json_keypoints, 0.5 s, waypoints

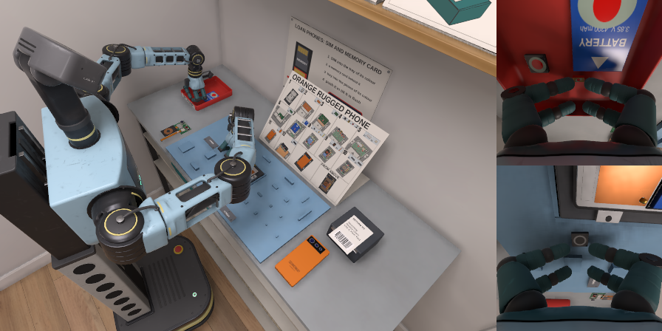R 475 135 21, -7 24 -97, -96 -28 0, 21, tips 19 -18 109, 19 19 109, -19 19 109, -19 -18 109. L 449 513 6, -13 -1 -99, 18 -98 -1, 10, tips 19 13 109, 19 -13 109, -19 -13 109, -19 12 109. Base. Camera 175 -588 900, 28 56 -78, 90 -44 1
{"right": {"points": [483.3, 106.6, 136.9, 494.9, 140.6, 20.6, 455.8, 129.4, 20.6], "thumb": [18.6, -18.2, 109.2], "index": [18.6, 18.7, 108.9], "middle": [-18.6, 18.7, 109.0], "ring": [-18.6, -18.4, 109.1]}, "left": {"points": [464.6, 514.5, 124.9, 451.4, 497.8, 5.8, 446.0, 527.7, 6.1], "thumb": [18.6, 13.4, 109.0], "index": [18.6, -13.2, 109.1], "middle": [-18.6, -12.8, 108.6], "ring": [-18.6, 12.3, 108.5]}, "base": [0.0, 0.0, 0.000]}

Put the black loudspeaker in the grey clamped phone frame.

{"right": {"points": [481.9, 107.8, 126.1, 494.2, 139.6, 9.3, 455.0, 128.8, 9.3], "index": [18.6, 18.6, 109.0], "middle": [-18.6, 18.6, 109.0], "ring": [-18.6, -18.6, 109.2]}, "left": {"points": [464.5, 514.5, 124.8, 451.3, 497.9, 5.7, 446.0, 527.6, 6.0], "thumb": [18.6, 13.5, 108.9], "index": [18.6, -13.0, 109.4], "middle": [-18.6, -12.3, 108.6], "ring": [-18.6, 12.6, 108.7]}, "base": [-0.2, 0.0, 0.000]}
